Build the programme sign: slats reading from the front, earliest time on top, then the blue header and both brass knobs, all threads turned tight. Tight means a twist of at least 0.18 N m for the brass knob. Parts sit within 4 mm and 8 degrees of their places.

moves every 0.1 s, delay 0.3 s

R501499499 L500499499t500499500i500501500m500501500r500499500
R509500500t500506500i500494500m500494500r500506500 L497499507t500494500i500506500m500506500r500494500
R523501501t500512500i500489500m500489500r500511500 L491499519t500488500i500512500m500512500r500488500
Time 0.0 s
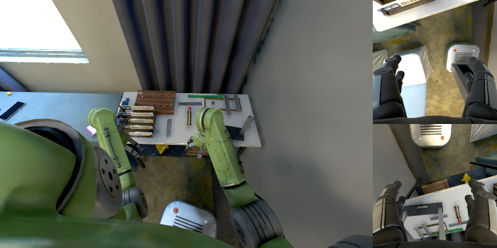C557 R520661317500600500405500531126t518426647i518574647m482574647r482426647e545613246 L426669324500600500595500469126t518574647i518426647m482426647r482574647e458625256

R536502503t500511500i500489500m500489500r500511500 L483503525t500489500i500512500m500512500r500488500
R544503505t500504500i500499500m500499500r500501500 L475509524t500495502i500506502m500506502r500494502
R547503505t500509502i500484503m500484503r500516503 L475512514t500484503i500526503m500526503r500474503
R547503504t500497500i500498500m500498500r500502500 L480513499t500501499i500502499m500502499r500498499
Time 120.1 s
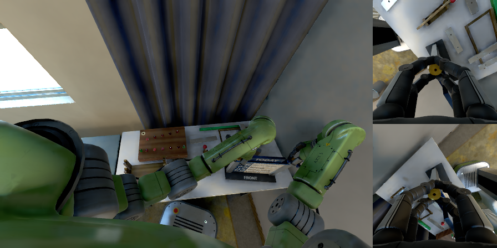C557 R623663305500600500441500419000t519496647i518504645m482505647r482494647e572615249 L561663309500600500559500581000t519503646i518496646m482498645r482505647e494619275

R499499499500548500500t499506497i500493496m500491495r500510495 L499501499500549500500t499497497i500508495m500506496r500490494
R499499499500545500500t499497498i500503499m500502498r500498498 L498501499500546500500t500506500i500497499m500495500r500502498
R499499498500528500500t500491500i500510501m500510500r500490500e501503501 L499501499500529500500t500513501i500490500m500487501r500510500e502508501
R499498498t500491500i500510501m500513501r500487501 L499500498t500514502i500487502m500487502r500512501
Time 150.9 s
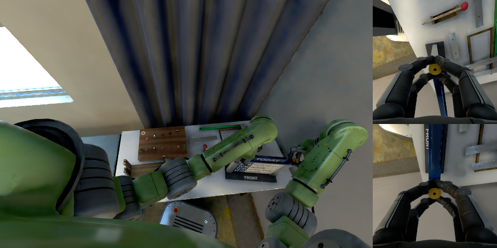C557 R624662305500600500501500600000t519494647i518506646m482508648r482496647e574622250 L561661309500600500526500597000t519505647i518493647m482495647r482507647e494614275

R499499499500550500500t499505498m500490496r500507497 L499499499500550500500i500509496r500491496
R499499499500549500500t499506497m500489495e501500501 L499499499500549500500t500494497m500508496r500490496
R499499499500531500500t500507497i500492497m500488495r500509496 L499499499500531500500i500510495m500509496r500489495
Rt500507497 Le502511501
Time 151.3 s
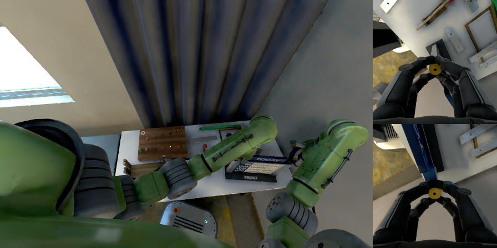C557 R624661305500600500541500591000t519494647i518506646m482508648r482496646e574621250 L561661309500600500562500578000t518505647i518493647m482495647r482507647e494615275

Rt500506497i500493497m500489495r500509496 Li500509496m500508497r500491496e502511501
Rt499505498i500494497m500491496r500507497 Lt500495498i500507497m500506497r500492497
L499499499500500500500
R498499499500504499500r500506497 L498499499500504500500
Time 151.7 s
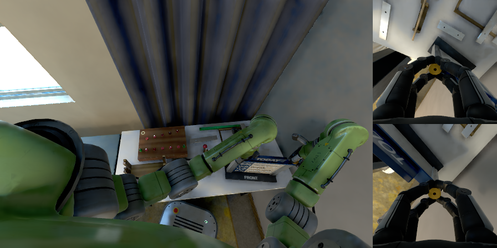C557 R624661305500600500572500570000t519494647i518506647m482507648r482496647e574622251 L561661309500600500586500550000t519505647i518494647m482495647r482507647e495618275

R498499499500522500500r500508497e500498500 L498499499500522500500
R499499499500541500500 L499499499501541500500
R499499499500551500500t500505498 L499499499501551500500i500508497m500507497
R499499499500549500500t500506498i500493498m500489496 L498499499500549500500i500509496m500508497r500491496
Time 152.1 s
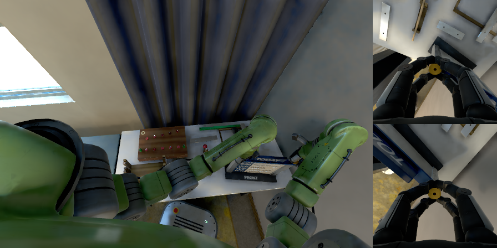C557 R624661305500600500576500565000t519494647i518506646m482508648r482496647e574622250 L561661309500600500589500545000t519505647i518493647m482495647r482507647e495619275

R499499499500531500500t500506497i500492497m500488495r500509496 L498499499500531500500t500494497i500510495m500509496r500490495
Ri500493497m500488495r500508496
Ri500492496m500487494r500508496 Li500509496m500508496r500491496
R497499500500500500500t500507497m500486494r500509496 Lt499496498i500508497m500507497r500492497
